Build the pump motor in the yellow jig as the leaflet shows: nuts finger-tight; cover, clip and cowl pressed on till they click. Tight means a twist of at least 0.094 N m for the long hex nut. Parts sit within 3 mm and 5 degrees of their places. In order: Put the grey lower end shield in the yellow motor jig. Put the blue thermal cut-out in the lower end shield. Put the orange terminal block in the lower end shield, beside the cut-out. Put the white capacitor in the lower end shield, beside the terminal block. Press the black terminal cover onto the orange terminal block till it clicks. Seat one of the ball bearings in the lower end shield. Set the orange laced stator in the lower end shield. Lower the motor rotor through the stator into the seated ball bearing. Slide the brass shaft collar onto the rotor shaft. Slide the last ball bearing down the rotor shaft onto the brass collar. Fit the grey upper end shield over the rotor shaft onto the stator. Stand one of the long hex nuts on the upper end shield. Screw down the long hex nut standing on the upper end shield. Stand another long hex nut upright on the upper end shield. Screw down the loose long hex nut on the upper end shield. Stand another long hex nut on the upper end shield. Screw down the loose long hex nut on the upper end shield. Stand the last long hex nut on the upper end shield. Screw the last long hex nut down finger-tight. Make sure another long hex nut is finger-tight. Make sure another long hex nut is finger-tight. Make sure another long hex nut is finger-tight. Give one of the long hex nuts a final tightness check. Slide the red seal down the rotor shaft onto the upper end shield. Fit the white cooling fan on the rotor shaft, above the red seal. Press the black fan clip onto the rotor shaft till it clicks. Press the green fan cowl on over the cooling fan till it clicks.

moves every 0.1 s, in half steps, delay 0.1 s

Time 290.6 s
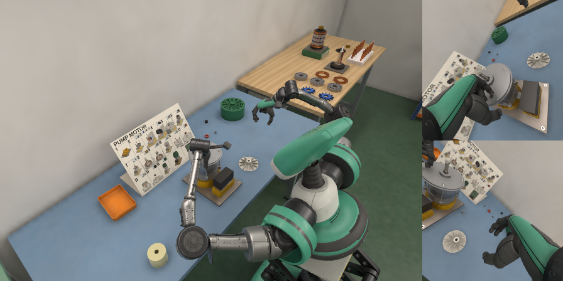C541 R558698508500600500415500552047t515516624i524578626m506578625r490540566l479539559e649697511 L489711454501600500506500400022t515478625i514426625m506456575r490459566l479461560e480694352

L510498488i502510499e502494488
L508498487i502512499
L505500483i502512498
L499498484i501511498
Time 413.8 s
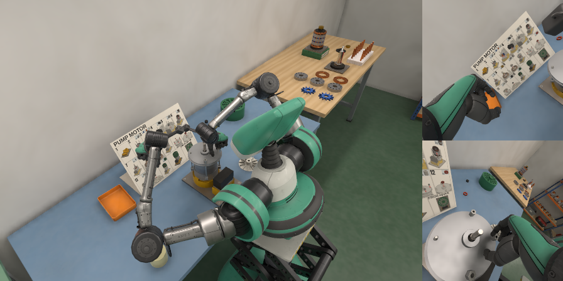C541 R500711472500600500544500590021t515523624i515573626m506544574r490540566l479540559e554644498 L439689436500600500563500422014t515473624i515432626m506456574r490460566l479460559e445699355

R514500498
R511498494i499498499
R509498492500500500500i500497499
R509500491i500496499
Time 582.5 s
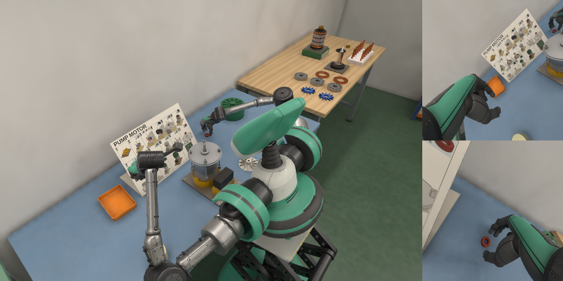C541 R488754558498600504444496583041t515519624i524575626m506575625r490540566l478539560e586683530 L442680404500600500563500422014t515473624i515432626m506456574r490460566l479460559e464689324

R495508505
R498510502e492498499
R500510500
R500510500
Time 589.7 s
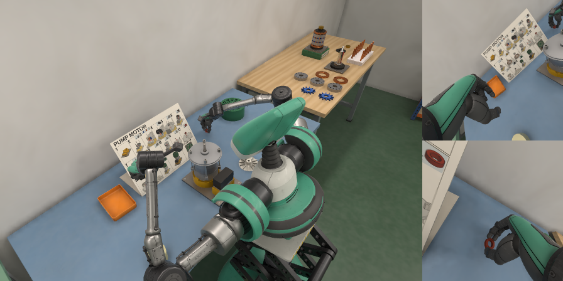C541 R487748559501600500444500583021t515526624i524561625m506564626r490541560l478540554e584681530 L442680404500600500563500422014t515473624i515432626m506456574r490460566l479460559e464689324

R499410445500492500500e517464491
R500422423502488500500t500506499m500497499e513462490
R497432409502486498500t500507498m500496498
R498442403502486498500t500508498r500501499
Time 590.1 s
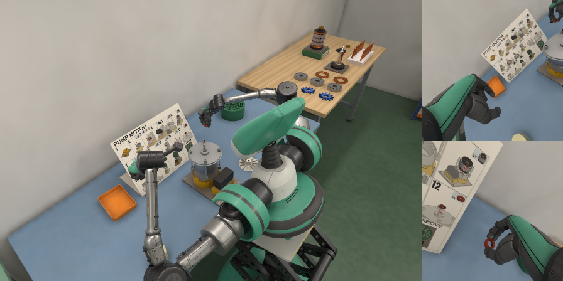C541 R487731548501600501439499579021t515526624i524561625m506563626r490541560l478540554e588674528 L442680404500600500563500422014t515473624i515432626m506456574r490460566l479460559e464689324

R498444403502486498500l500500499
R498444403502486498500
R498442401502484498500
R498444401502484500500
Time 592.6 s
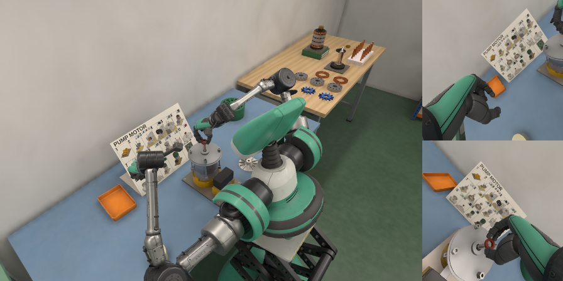C541 R487697473500600509414496551021t515526624i524560626m506563625r490542560l479540554e574648512 L442680404500600500563500422014t515473624i515432626m506456574r490460566l479460559e464689323

R500510500
R500510500
R502512500
R502512500
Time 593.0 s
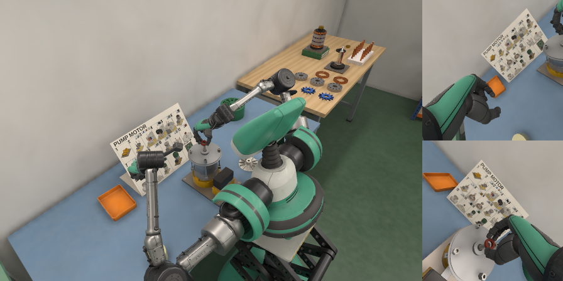C541 R486699474500600508414496551021t515526624i524560626m506563625r490542560l479540554e574649513 L442680404500600500563500422014t515473624i515432626m506456574r490460566l479460559e464689323

R500510500
R500510500
R500510500
R500510500
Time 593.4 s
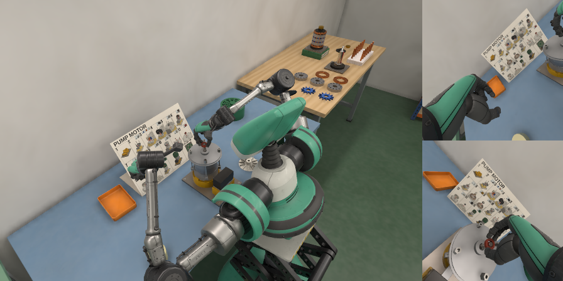C541 R486702474500600508414496551021t515526624i524560626m506563625r490542560l479540554e574650514 L442680404500600500563500422014t515473624i515432626m506456574r490460566l479460559e464689323

R500510500
R502512500
R502512500
R500512500
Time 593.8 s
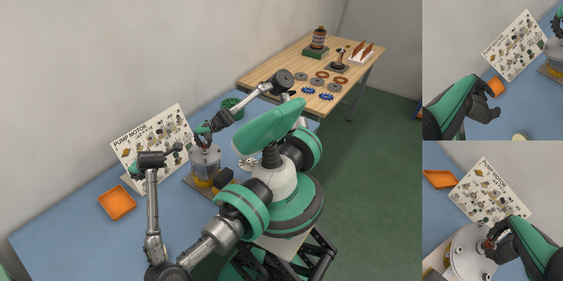C541 R486704474500600508414496551021t515526624i524560626m506563625r490542560l479540554e573650514 L442680404500600500563500422014t515473624i515432626m506456574r490460566l479460559e464689323

R500510500
R500510500
R500510500
R500510500
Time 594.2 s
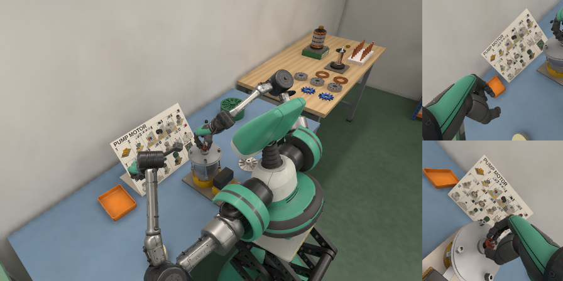C541 R486706474500600508414496551021t515526624i524560626m506563625r490542560l479540554e573651514 L442680404500600500563500422014t515473624i515432626m506456574r490460566l479460559e464689323

R500510500
R502512500
R500514500
R500512500
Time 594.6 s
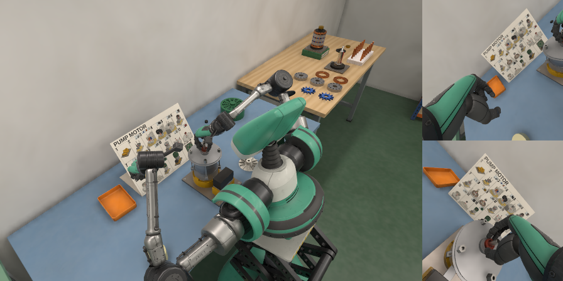C541 R486708474500600508414496551021t514526624i524560626m506563625r490542560l479540554e572651515 L442680404500600500562500422014t515473624i515432626m506456574r490460566l479460559e464689323

R500510500t502506499i499497499e502496498
R500508500
R500498500t502507499i499497499e498502502
hold
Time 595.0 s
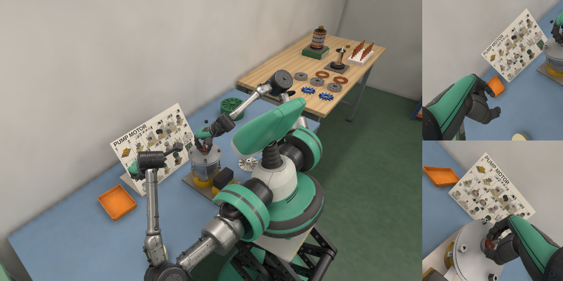C541 R486710474500600508414496551021t515526624i524560626m506563625r490542560l479540554e572651514 L442680404500600500562500422014t515473624i515432626m506456574r490460566l479460559e464689323

hold
Rr499500499
hold
hold
Rt500506499
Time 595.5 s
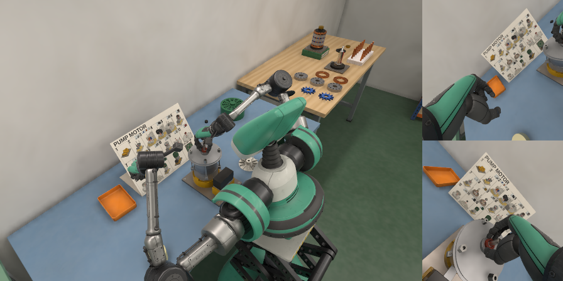C541 R486709474500600508414496551021t515525625i524560626m506563625r490542560l479540554e572652515 L442680404500600500563500422014t515473624i515432626m506456574r490460566l479460559e464689323

Rr500500501
Rt500503500i500498500m500499500r500500501
Rt501500500i500499500m500499500r500500499
R500498500t500499500i500501500m500501500r500500499
Rt500499500i500502500m500502500
R500496500t500498500i500503500m500503500
R500496500t500497500i500503500m500503500
R500492500t500494500i500510500m500507500r500500502l500500502
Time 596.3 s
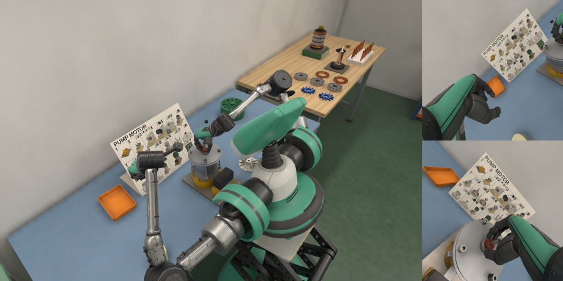C541 R486709474500600508414496551025t515524625i524562626m506565625r490542559l479540554e572652515 L442680404500600500563500422014t515473624i515432626m506456574r490460566l479460559e464689323

R502488500t500497500r500500503l500499504
R502484500t500500499i500507499r500501503
R500482500r500500502
R500482500t500502500r500500502l500500502
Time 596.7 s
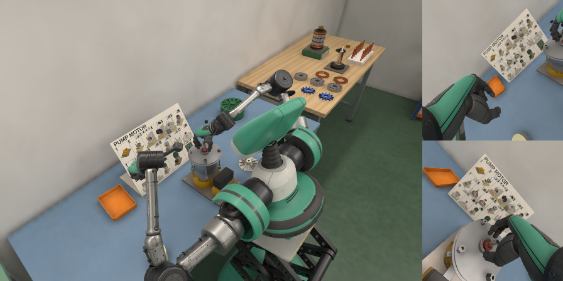C541 R487707474500600508414496551037t515520625i524571626m506572625r490542562l478539557e572651515 L442680404500600500563500422014t515473624i515432626m506456574r490460566l479460559e464689323

Rt500501500
hold
Rr500499501l501500501
hold
R500488500r500499501
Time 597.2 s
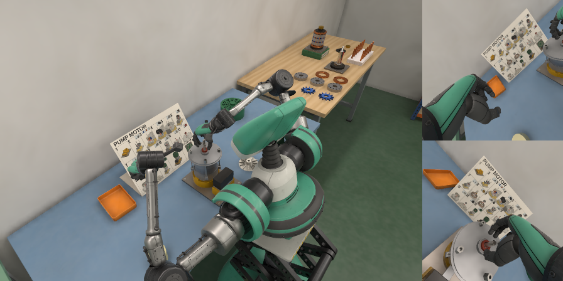C541 R486705474500600508414496551035t515522624i524572625m506572625r490541565l479539559e573651514 L442680404500600500563500422014t515473624i515432626m506456574r490460566l479460559e464689323

R500468500r500499501
R500444500
R502424502500502500500
R513432504500512500500
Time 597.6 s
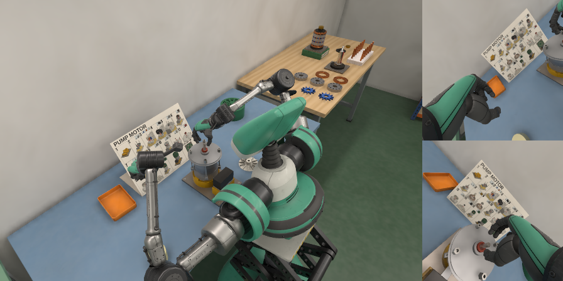C541 R486697474500600508414496551035t515522624i524572625m506572625r490540566l479539560e574650514 L442680404500600500563500422014t515473624i515432626m506456574r490460566l479460559e464689323

R526464510500526500500
R537498516498538500500e508498499
R542516520498542500500e505506505
R542526520498542500500
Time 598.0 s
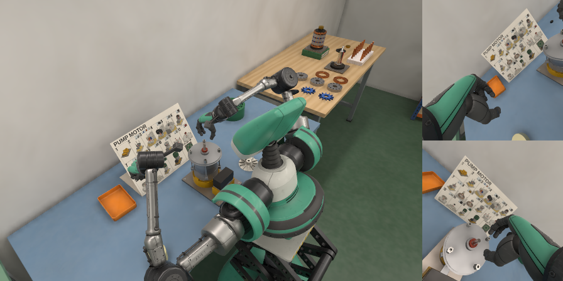C541 R492691476501600506426496567035t515522624i524572625m506572625r490540566l479539560e576647512 L442680404500600500562500422014t515473624i515432626m506456574r490460566l479460559e464689323

R539526518500540500500
R541526516500540498500
R541526516500540498500
R541528518498542500500
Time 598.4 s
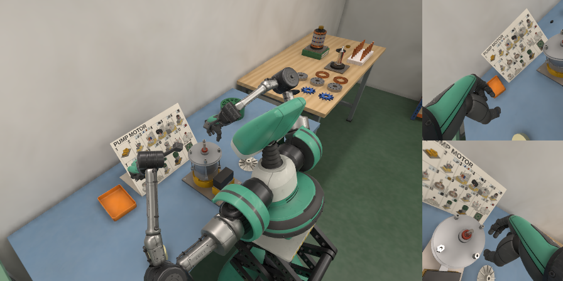C541 R501696480502600505448497585035t515522624i524572625m506572625r490540566l479539560e578647513 L442680404500600500563500422014t515473624i515432626m506456574r490460566l479460559e464689323

R539526518498542500500
R539526518500542500500e508494497
R541526518500540500500e508494497
R541526518500540500500e508498501
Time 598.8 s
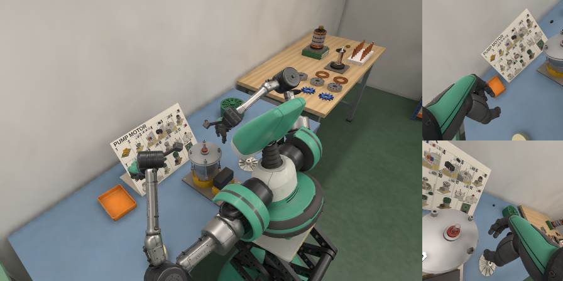C541 R509702483503600504475497597035t515522624i524572625m506572625r490540566l479539560e579647513 L442680404500600500562500422014t515473624i515432626m506456574r490460566l479460559e464689323

R541524518498540500500e507502503
R541526518498542500500e507504503
R541526518500542500500
R541526518500540500500
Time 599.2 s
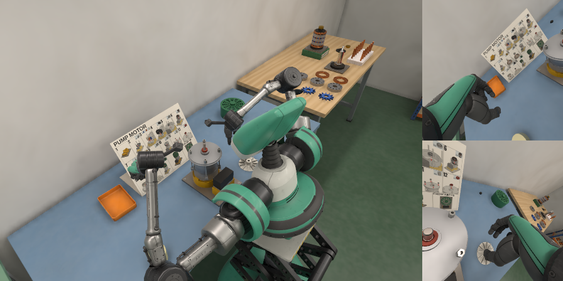C541 R517708487502600502504498600035t515522624i524572625m506572625r490540566l479539560e581647513 L442680404500600500562500422014t515473624i515432626m506456574r490460566l479460559e464689323

R541524518500540500500
R541526518500540500500
R541526518500542500500
R541526518498542500500e515510508
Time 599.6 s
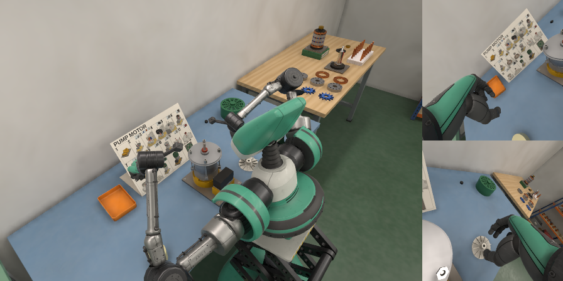C541 R526713491502600501533499595035t515522624i524572625m506572625r490540566l479539560e583649515 L442680404500600500562500422014t515473624i515432626m506456574r490460566l479460559e464689323

R541526516498540500500e519508507
R539526516500540500500e520510509
R541526518500540500500e520514511
R541526518500542500500
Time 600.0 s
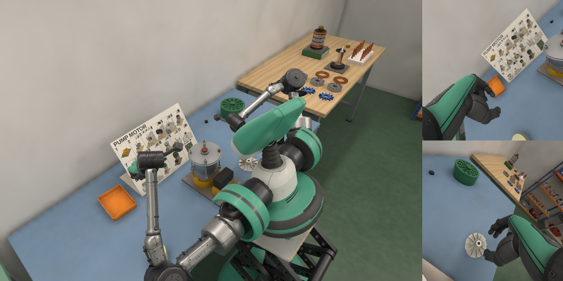C541 R534719494501600500559499581035t515522624i524572625m506572625r490540566l479539560e587651517 L442680404500600500562500422014t515473624i515432626m506456574r490460566l479460559e464689323

R541528518500542502500
R537548514502538500500
R530576511500532500500
R519596505500522500500e482530517
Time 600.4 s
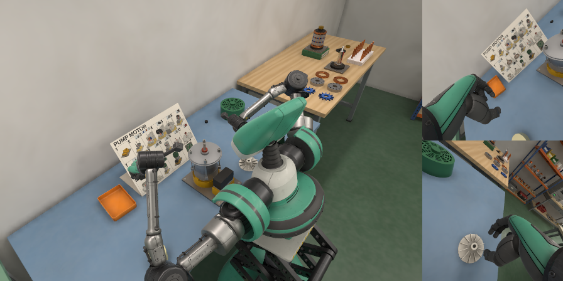C541 R542727498500600500579500561035t515522624i524572625m506572625r490540566l479539560e592655520 L442680404500600500563500422014t515473624i515432626m506456574r490460566l479460559e464689323

R508600499e466526514
R501586496
R499564496
R500538498
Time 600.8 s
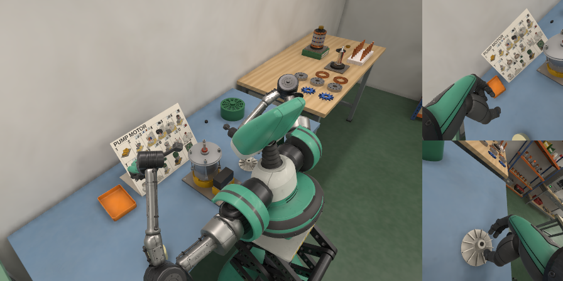C541 R543746498500600500583500556035t515522624i524572625m506572625r490540566l479539560e586662523 L442680404500600500563500422014t515473624i515432626m506456574r490460566l479460559e464689324

hold
R500502500
hold
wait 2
R500514502
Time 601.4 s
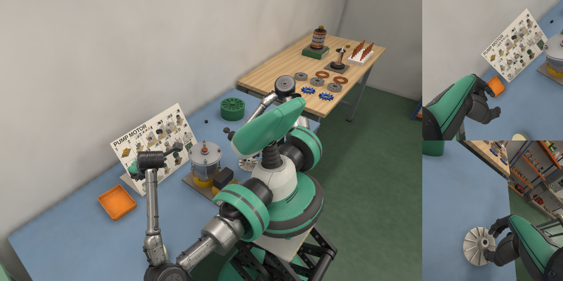C541 R543749498500600500583500556035t515522624i524572625m506572625r490540566l479539560e583664524 L442680404500600500563500422014t515473624i515432626m506456574r490460566l479460559e464689323

R499528506
R499534506
R500530502
R502518500
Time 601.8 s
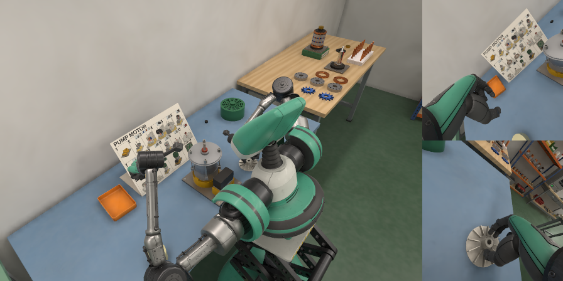C541 R543755499500600500583500556035t515522624i524572625m506572625r490540566l479539560e582666525 L442680404500600500563500422014t515473624i515432626m506456574r490460566l479460559e464689323

hold
R500500500
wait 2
Rt500505500i500496500m500495500
hold
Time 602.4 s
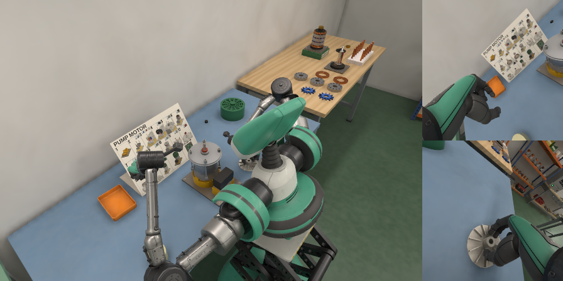C541 R543756499500600500583500556035t515522624i524572625m506572625r490540566l479539560e580667525 L442680404500600500562500422014t515473624i515432626m506456574r490460566l479460559e464689323

Ri500496500m500495500
Rt500504500i500495500m500495500
Rt500504500m500495500
Ri500495500m501495500
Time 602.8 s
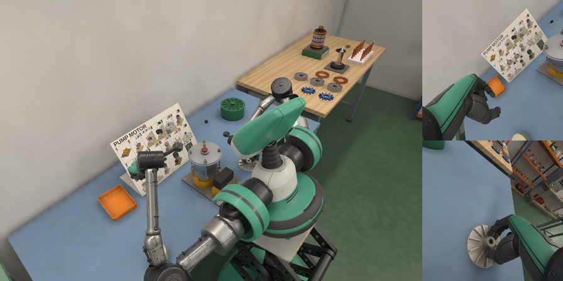C541 R543756499500600500583500556023t515528624i524566625m506565625r490540566l479539560e580667525 L442680404500600500563500422014t515473624i515432626m506456574r490460566l479460559e464689323

Rt500501500i500495500m501500500
Rt500499500i500495500
Rt500506498i499499499m500496498
Rt501515496i498496498m499492497r500500498l500500497
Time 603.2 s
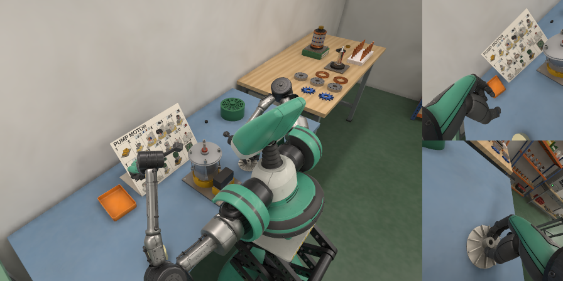C541 R543756499500600500583500556021t515527625i524562626m507564626r490540566l479539560e580667525 L442680404500600500563500422014t515473624i515432626m506456574r490460566l479460559e464689323

Rr500500497
Rt501515496i499494498m499493497l501500497
Rt501515496i499493498m500492497r500500497l501501497
Rt501516495i499492498r500500497
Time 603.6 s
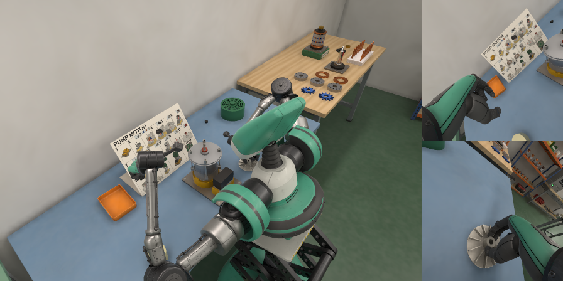C541 R543757499500600500583500556018t515530624i523563625m506563625r490540563l479539557e580667525 L442680404500600500563500422014t515473624i515432626m506456574r490460566l479460559e464689323

Rm500491497l500500498
Rt501517495r500500497l500500498
Rl500500498
R500488500t501518494i499492497r500501497l500501498
R500468500l500501498
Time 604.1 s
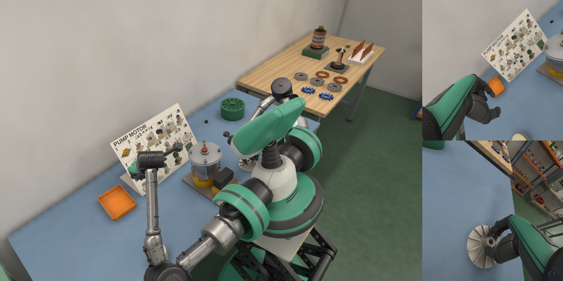C541 R543757499500600500583500556018t515530624i523563625m506563625r490540559l479540553e580667525 L442680404500600500563500422014t515473624i515432626m506456574r490460566l479460559e464689323

R500440500i499491497m500490496e527472490
R500414500t501519494r500501499l500501499e538464486
R500394500t501520493m499489495l500501499e546462482
R500386500t501521493i498490497r500501499e545466480
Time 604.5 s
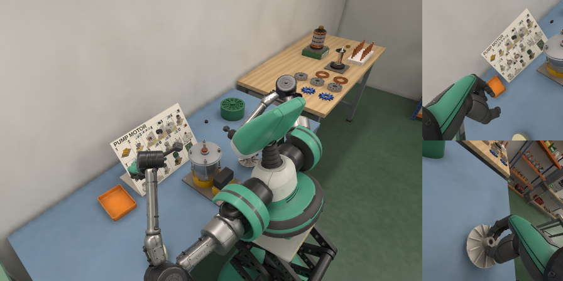C541 R543745499500600500583500556018t515530624i524563625m507563625r490541557l478541552e586662523 L442680404500600500563500422014t515473624i515432626m506456574r490460566l479460559e464689323

R493384497500498500500r499501499e535464478
R483386493500494500500m500489495e516462475
R461394484500484498500e487458472
R439408473500474498500e456454467
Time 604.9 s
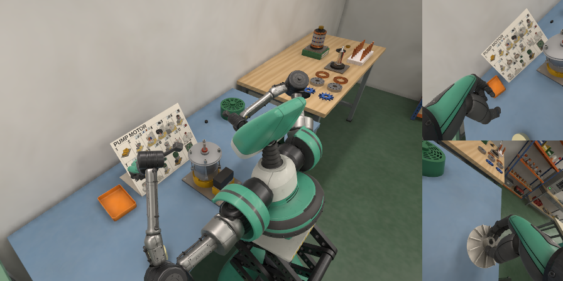C541 R542722498499600500582501557017t515530624i524563625m506562625r490542556l478542551e593654519 L442680404500600500563500422014t515473624i515432626m506456574r490460566l479460559e464689323

R419422464502468500500
R409430462502464500500
R408436458500462500500e432462454
R406438458498462500500e439462447
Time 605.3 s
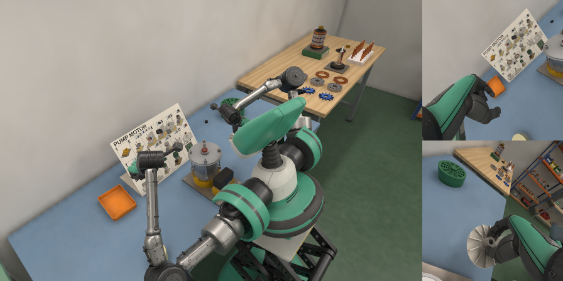C541 R527705492500600501568499573017t515530624i524563625m506562625r490542556l478542551e582646512 L442680404500600500563500422014t515473624i515432626m506456574r490460566l479460559e464689323

R406436458500462502500e442464444
R406436460500462502500e444472444
R406438460500462502500e445478446
R404442459500462502500e443486448
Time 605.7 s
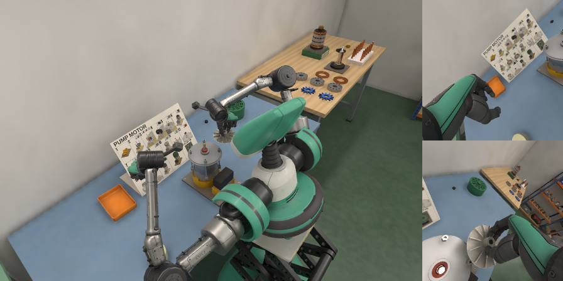C541 R508692483501600500547499588017t515530624i524563625m506562625r490542556l478542551e570638501 L442680404500600500563500422014t515473624i515432626m506456574r490460566l479460559e464689323

R411466462500464502500e446494456
R426510469500470502500
R450542480500480502500
R474548492500490502500
